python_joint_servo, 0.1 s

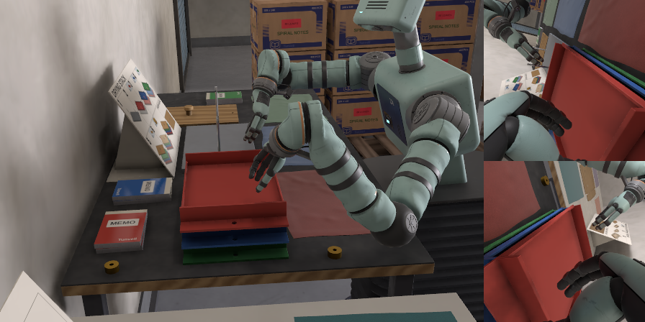R joints 95 36 -50 105 91 -83 12, 536 67 975, 49 -1 -87, 2 100 1, 40, tips 13 13 105, 18 66 106, 4 66 105. L joints 50 53 23 99 137 -137 -17, 540 364 981, 49 0 -87, -4 100 -3, 40, tips 13 -14 105, 18 -65 106, 4 -67 105. Torso joints 139. Base. Camera 620 1337 1444, -5 -92 -39, -100 6 -3
right.servo_j([1.650, 0.636, -0.880, 1.826, 1.587, -1.454, 0.207])
right.gripper.move(0.040)
right.move_thumb(0.013, 0.013, 0.105)
right.move_index(0.018, 0.066, 0.106)
right.move_middle(0.004, 0.066, 0.105)
left.servo_j([0.865, 0.917, 0.410, 1.724, 2.394, -2.385, -0.303])
left.gripper.move(0.040)
left.move_thumb(0.013, -0.014, 0.105)
left.move_index(0.018, -0.065, 0.106)
left.move_middle(0.004, -0.067, 0.105)
torso.move(0.139)
base.move(0.000, 0.000, 0.000)

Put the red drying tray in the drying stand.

right.servo_j([1.659, 0.591, -0.889, 1.776, 1.571, -1.441, 0.164])
left.servo_j([0.852, 0.929, 0.412, 1.682, 2.405, -2.392, -0.395])
left.move_thumb(0.013, -0.013, 0.105)
left.move_middle(0.004, -0.066, 0.105)
